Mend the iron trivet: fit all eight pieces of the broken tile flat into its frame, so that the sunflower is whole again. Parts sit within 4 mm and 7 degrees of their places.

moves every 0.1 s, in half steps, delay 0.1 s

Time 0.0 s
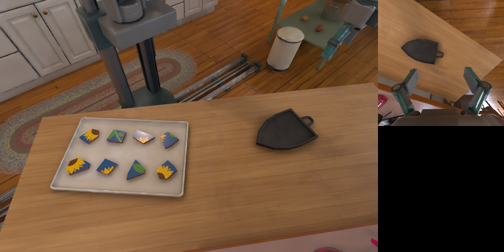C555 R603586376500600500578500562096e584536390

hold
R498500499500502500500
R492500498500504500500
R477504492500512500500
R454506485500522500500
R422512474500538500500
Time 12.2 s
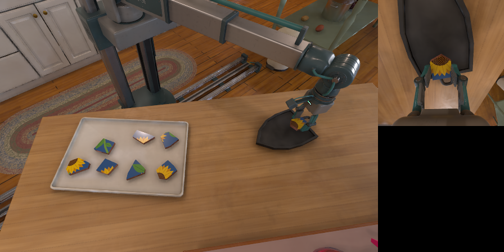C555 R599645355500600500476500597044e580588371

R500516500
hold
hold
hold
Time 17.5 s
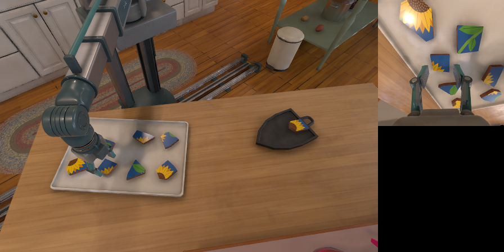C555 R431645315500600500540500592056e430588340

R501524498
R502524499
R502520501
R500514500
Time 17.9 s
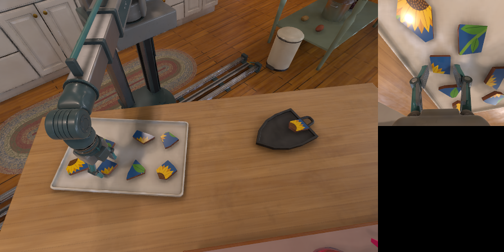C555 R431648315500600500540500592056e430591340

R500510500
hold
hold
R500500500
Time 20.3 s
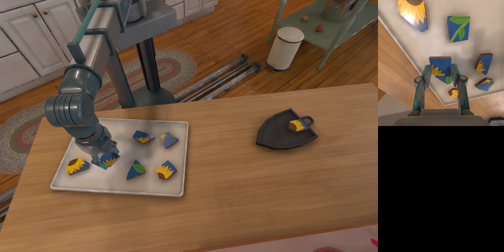C555 R438637317500600500543500590044e437581342

R653496545500520500500
R659498549501520498500
R663500550501520498500
R663500550501520498500
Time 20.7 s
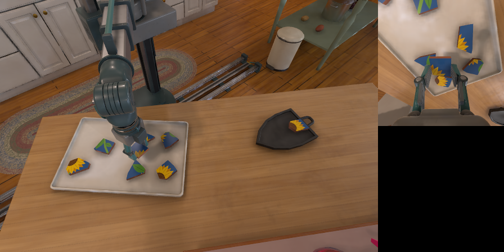C555 R462636324499600500552501585044e457580349

R663500550501520498500
R663500550501520498500
R663500550501520498500
R663500550500520500500
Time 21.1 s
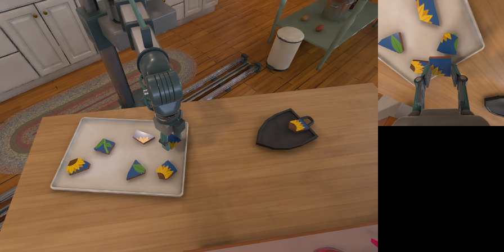C555 R491636333500600500563500578044e484580357

R663500550500520500500
R663500550500520500500
R663500550501520498500
R663500548501520498500
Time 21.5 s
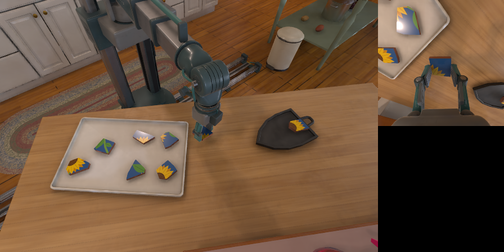C555 R514636340499600500570501571044e502580362

R663498548501522498500
R663498550501522498500
R663498550501520498500
R661500549501520498500
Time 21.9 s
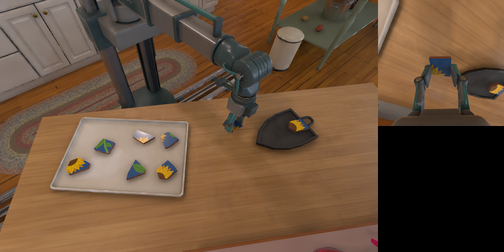C555 R543636349500600500579500561044e530580369

R661502549500520500500
R663506550500520500500
R661514549500520500500
R657522548501520498500
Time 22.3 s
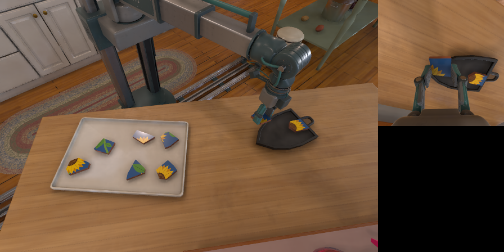C555 R565636356499600500585501553044e548580374

R639528543501518498500
R617532535501514498500
R586530526501510498500
R553524517
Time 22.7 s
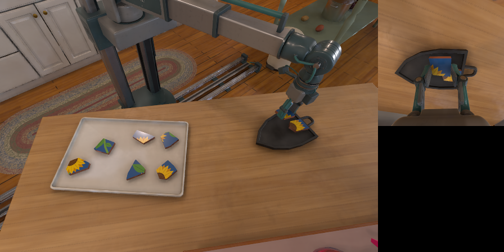C555 R589640363500600500590500544044e570583379

R528516510500504500500
hold
hold
hold
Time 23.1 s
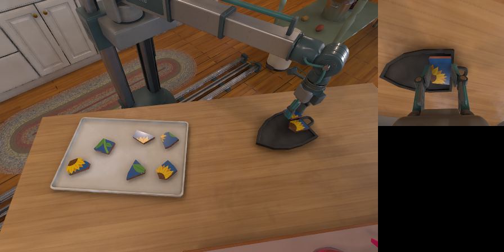C555 R596643365500600500591500542044e576586380

hold
R500502500
R500506500
R500512500
R500514500
R500516500
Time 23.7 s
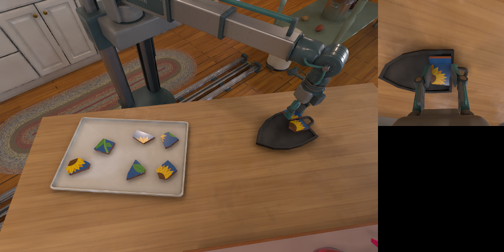C555 R596644365500600500591500542044e576587380

R500516500
R500514500
R500512500
R500508500
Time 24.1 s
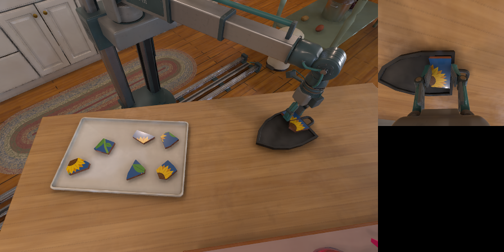C555 R596647365500600500591500542044e576590380

hold
hold
R500502500500500500510
R500502500500500500507
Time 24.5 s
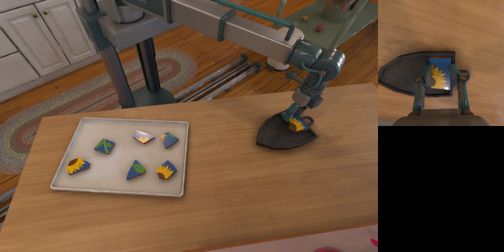C555 R596647365500600500591500542044e576590380

hold
hold
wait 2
R500490500500500500525
R498478499
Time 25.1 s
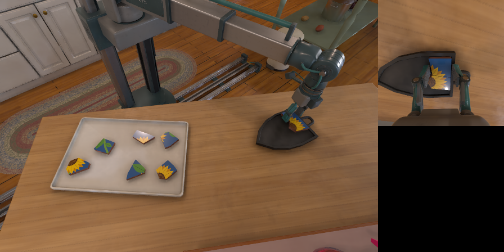C555 R596648365500600500591500542051e576590380

R492460498500496500500
R480448497500492500500
R454442493500484500500
R424444491500474500500
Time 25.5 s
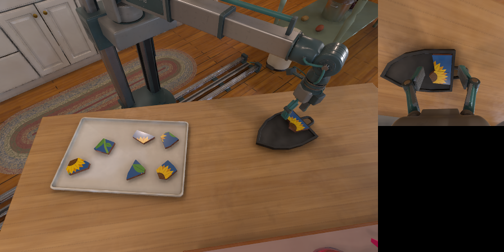C555 R593640365500600500589500545076e574584380

R388456485500460500500
R361474484500450500500
R341488480500444500500
R334496478500440500500
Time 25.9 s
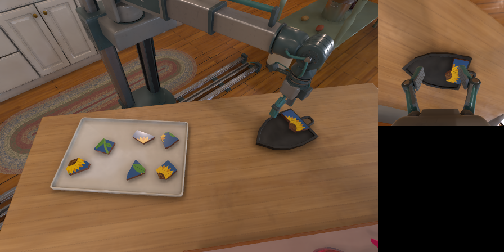C555 R574635362500600500576500565076e555579379

R330498477500440500500
R330500477500438500500
R327500478499438502500
R327500478499438502500
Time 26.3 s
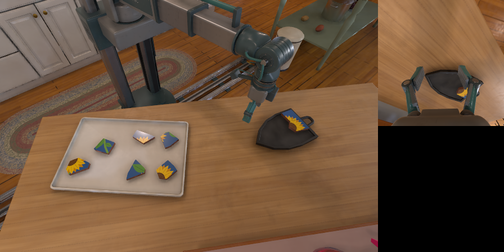C555 R546635358501600500550500587076e529579377

R327500478499438502500
R329500479500438500500
R327500478500438500500
R327500478499438502500
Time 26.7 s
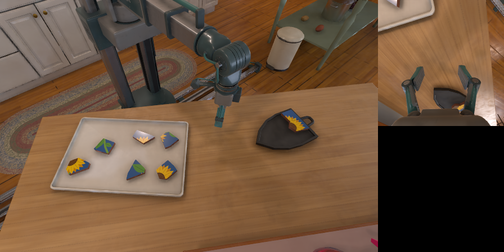C555 R522635355501600500522500598076e511579376

R327500478499438502500
R330502477499438502500
R330508477499438502500
R330514477499438502500
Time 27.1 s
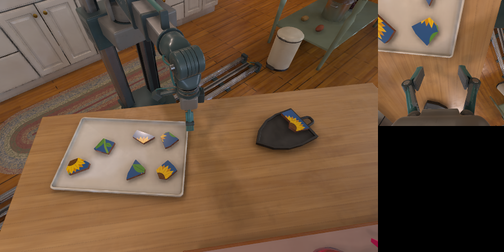C555 R491635351501600500483500599076e481579374

R332528478499440502500
R339538480499442502500
R364546482499450502500
R392546486499460502500
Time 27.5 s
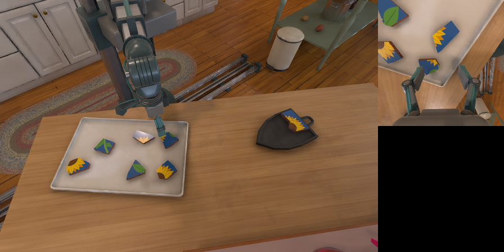C555 R468639348501600500456500590076e463582372

R427540492499474502500
R456530494500484500500
R480518497
hold
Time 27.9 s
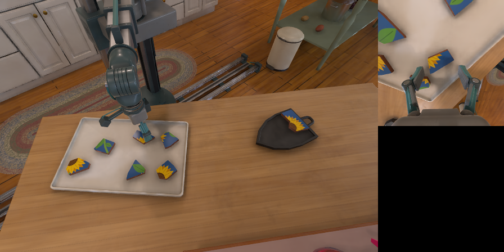C555 R456645347501600500443500582076e450588371

hold
hold
R500508500
R500518500
R500524500
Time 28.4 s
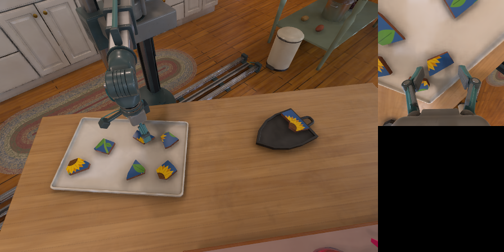C555 R456647347500600500442500582076e450590371

R500524500
R501520498
R500516500
hold
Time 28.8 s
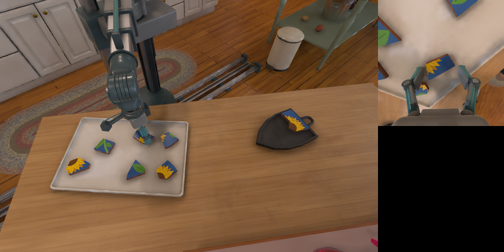C555 R456650346500600500442500582076e450592371

R500504500
hold
hold
R500500500500500500460
R500500500500500500460
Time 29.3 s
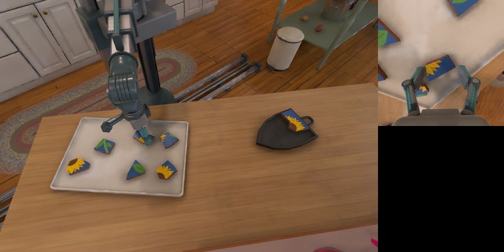C555 R456651346500600500442500582076e450593371

R500500500500500500460
R500500500500500500460
R500500500500500500490
R500500500500500500490
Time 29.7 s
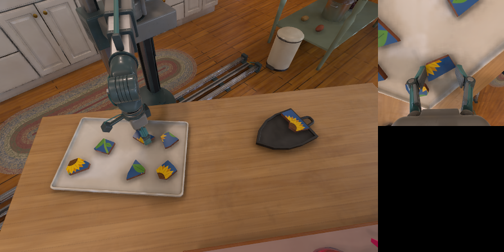C555 R456651346500600500442500582064e450593371

R500494500500500500490
R500484500
R500468500
R502450501
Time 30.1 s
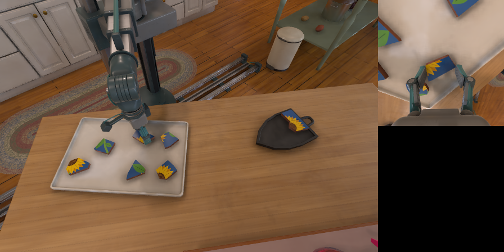C555 R456649346500600500442500582064e450591371

R513438499500506500500
R531434500500514500500
R561444498500528500500
R594462497500542500500
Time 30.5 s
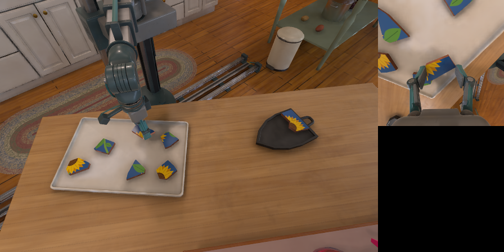C555 R459639346500600500448500585064e454583371

R627480498500556500500
R651492497500568500500
R665496498500574500500
R669498496500576500500
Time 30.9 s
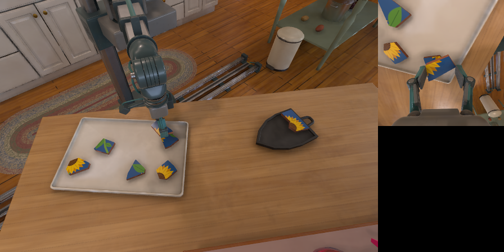C555 R478637346500600500474500597064e467581370

R671500496501576498500
R671500496501578498500
R673500499501578498500
R673500499500578500500
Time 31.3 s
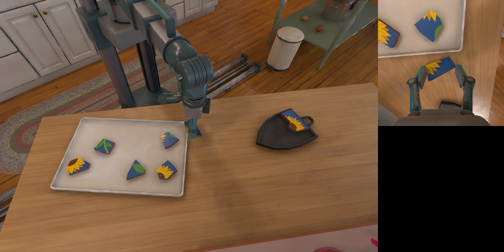C555 R509636345500600500521500598064e497581367

R673500497500578500500
R671500496500578500500
R671500496499578498500
R671500496499578498500
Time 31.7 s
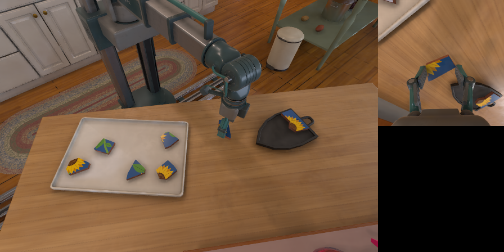C555 R533636345499600500556500583064e516581365

R671500498499578498500
R673500497501578498500
R673502497501578498500
R673506497501578498500
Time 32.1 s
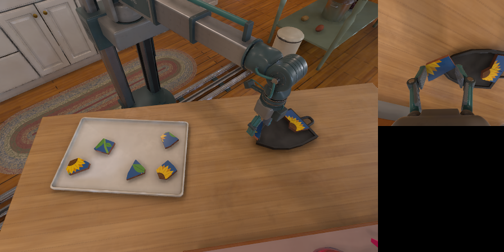C555 R564637344500600500588500547064e547581363

R669514498500576500500
R665522498500574500500
R648528498500568500500
R625530498501558498500
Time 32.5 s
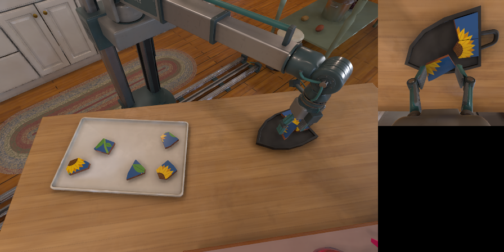C555 R590639344499600500600501508064e572583361

R592528499501542498500
R558522500501526498500
R529516500500514500500
hold
